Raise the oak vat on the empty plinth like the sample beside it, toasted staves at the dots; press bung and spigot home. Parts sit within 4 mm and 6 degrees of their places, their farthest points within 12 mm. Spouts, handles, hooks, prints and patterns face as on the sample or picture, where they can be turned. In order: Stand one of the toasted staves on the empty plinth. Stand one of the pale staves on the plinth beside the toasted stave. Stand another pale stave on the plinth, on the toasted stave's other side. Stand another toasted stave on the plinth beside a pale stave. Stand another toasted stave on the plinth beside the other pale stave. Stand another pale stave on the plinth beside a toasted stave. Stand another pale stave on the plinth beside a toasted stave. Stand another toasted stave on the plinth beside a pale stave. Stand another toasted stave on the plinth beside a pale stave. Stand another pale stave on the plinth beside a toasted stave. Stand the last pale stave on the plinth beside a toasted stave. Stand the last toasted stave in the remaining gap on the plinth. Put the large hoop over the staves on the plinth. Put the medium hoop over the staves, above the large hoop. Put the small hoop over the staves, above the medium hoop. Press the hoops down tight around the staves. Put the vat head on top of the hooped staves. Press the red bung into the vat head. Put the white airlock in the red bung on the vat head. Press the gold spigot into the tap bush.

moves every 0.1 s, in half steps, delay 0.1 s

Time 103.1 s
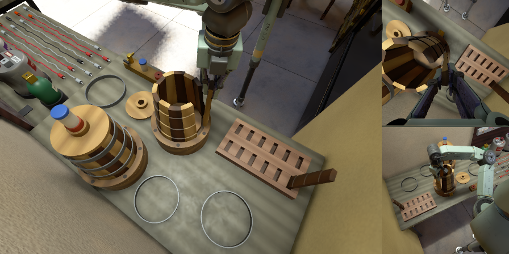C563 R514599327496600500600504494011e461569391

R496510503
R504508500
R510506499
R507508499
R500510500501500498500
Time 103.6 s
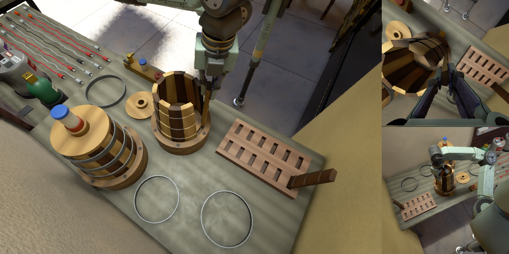C563 R513601328496600500600504494011e460570392

R486512501500500488500e489506524
R474512502498500483500e483504543
R471516502499500481500e480516539
R477518501499500486500
R487514499
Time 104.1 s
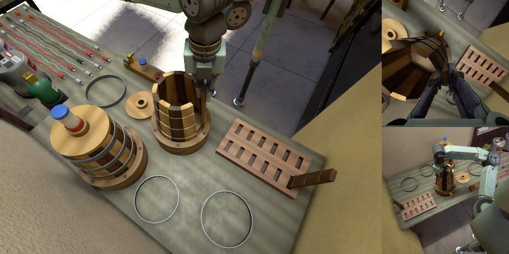C563 R509604328505600499600495494011e457572398

hold
hold
hold
R499500502500500500515
hold
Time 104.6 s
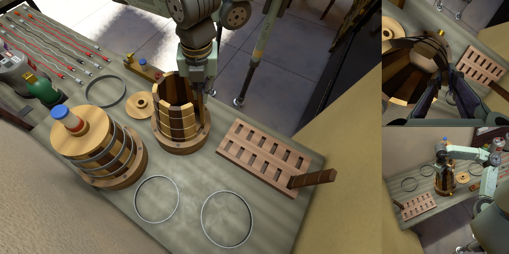C563 R508606328508600499599491494011e456575400

R500500500
hold
hold
hold
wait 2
R497472501
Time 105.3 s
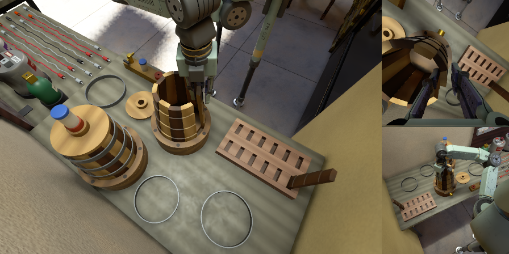C563 R508606328508600499599492494026e456575400

R496446500500502500504
R506440494502512501500
R519456486502528501500
R539468471502552501500
R555478462499574502500
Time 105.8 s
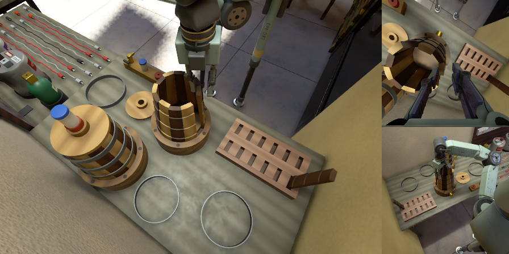C563 R508596327508600499599492488030e459568398

R568484455499588502500e541454459
R572492453499594502500e536486435
R573498451500596500500e536504419
R573504451500596500500e540508419
R573508451500598500500e548500426
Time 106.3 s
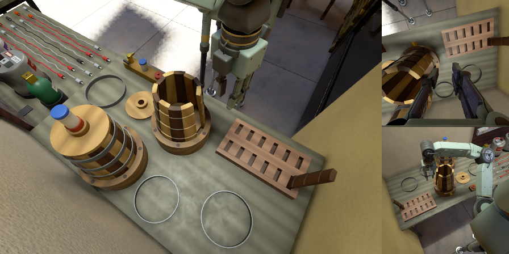C563 R525592315504600495561493421030e469560385

R573510451500598500500e554494432
R572512453500596500500e556500432
R574514454500594500500e559502434
R574516452500596500500e563510432
R572516453498596499500e566502443
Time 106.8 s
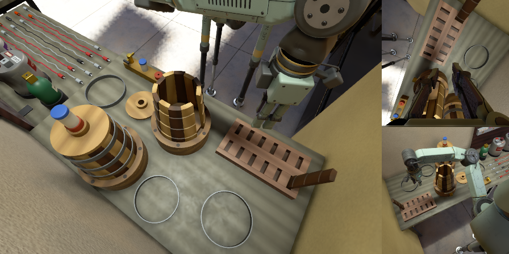C563 R545595303498600495478495402030e483560366

R572518453499596497500e569500449
R572518453499596497500e572508448
R574520454498596499500e574510452
R574522452498596499500
R574524452499598497500
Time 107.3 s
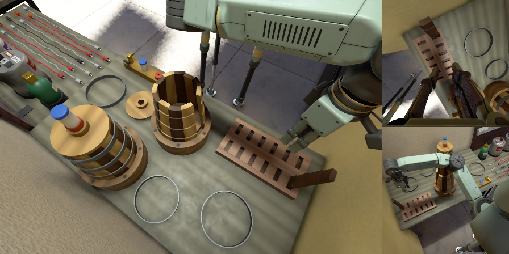C563 R564599290496600498412496452030e502561351

R571524455499594497500
R568524455498592499500
R566524454498588499500
R552522465496570498500
R537518475496552498500
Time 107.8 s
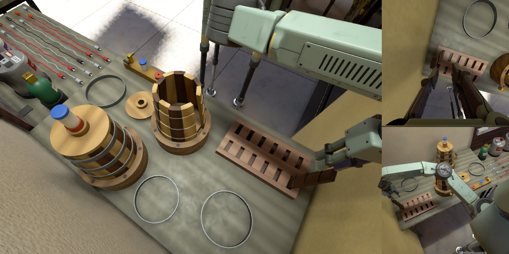C563 R582605278497600502406496534030e525563342

R518508487498528499500
hold
hold
hold
R497524501
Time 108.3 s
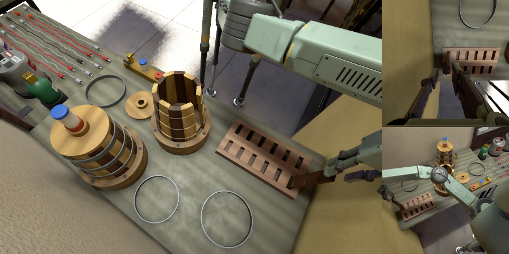C563 R587608275498600502417497556030e531565341

R495546502
R488556505501500503500
R486546508502500505500
R490528506503500504500
hold
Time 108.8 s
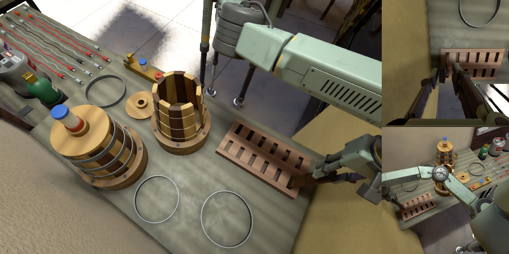C563 R585618276496600502417495555030e526568340

hold
R502500501500500500470
hold
hold
hold
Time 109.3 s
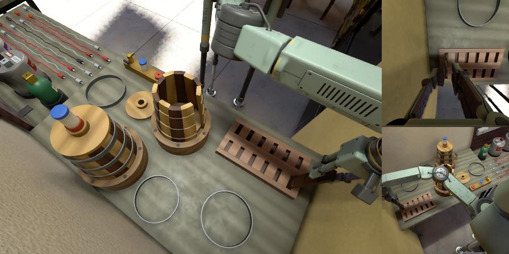C563 R585619276496600503417495556026e526568340

hold
hold
hold
hold
hold
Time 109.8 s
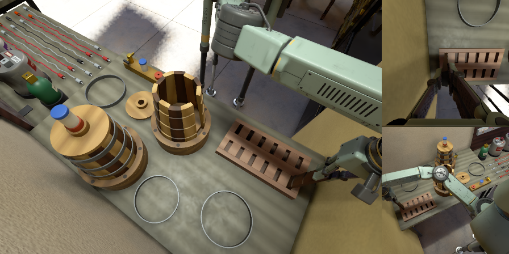C563 R585619276495600503417495556011e526568340

hold
hold
hold
R500478500
R499456502500498500500
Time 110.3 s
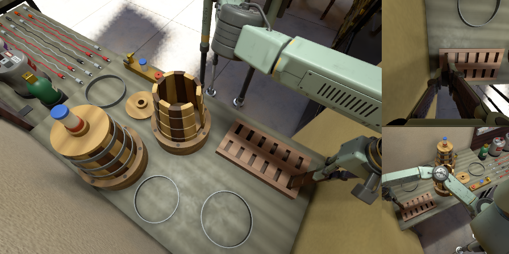C563 R585619276495600503417495556011e526568340

R496438503500496500500
R491436504500490500500
R477448512500472500500
R461464522498450499500
R440472531499428497500
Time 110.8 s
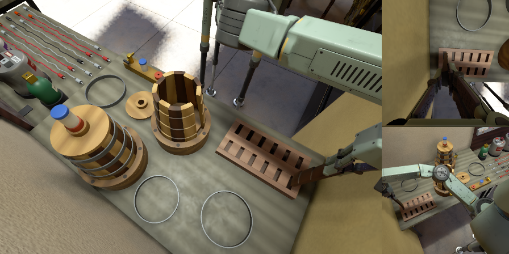C563 R583605277495600502412495547011e527563342

R430472536502414496500
R426476539501406498500
R425480541501404498500
R425488541503406499500
R423492540503404499500
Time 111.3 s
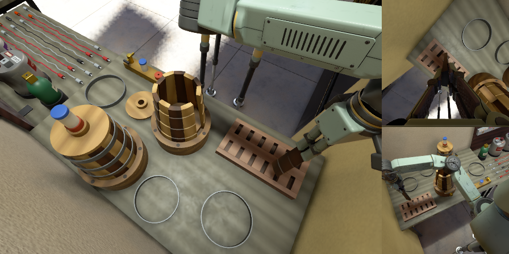C563 R565599287497600498404497474011e505560350

R424496538503404499500
R423500540505404498500
R425502541504404500500
R425502541504404500500
R425500541504406500500e444518540
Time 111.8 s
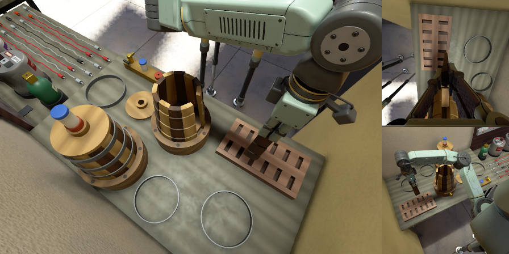C563 R546598297500600499458499409011e485567359

R425500541504406500500e448504549
R426500539504404502500e453494556
R426500539504406502500e458502552
R427498537504408502500e461498554
R431500535504412502500e465492556
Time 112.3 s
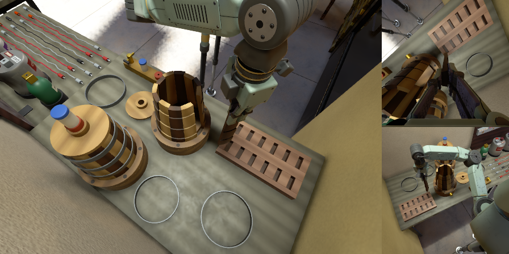C563 R526598308499600501541501409011e472569372

R442500530503428504500e475488550
R461500522501450503500e483498532
R481500510502472501500e492500514
R494500503e496502503
hold
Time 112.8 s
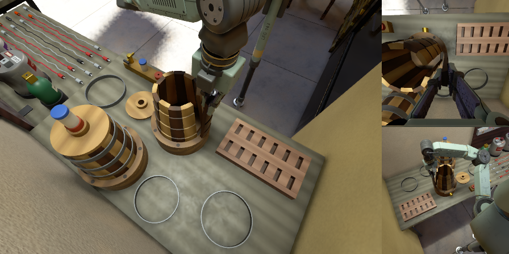C563 R513598315497600501583503444011e465568383

hold
hold
hold
R493502505
R484504512
R481506514
